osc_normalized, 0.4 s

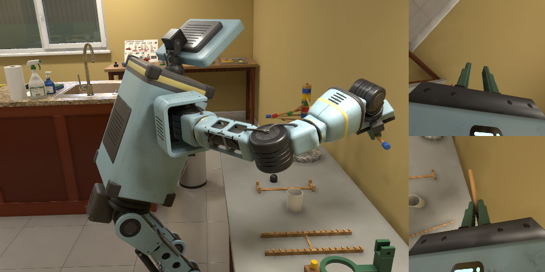R 571 -509 336, 60 31 -74, 78 -44 45, 9. L 363 782 265, 92 5 -38, 33 38 86, 27. Base. Camera -313 -1271 732, 36 87 -34, 92 -39 -3

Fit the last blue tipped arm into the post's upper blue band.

[0.046, 0.017, 0.155, -0.033, -0.062, -0.017, 1.00, 0.000, 0.000, 0.000, 0.000, 0.000, 0.000, 0.52, 0.000, 0.000, 0.000]
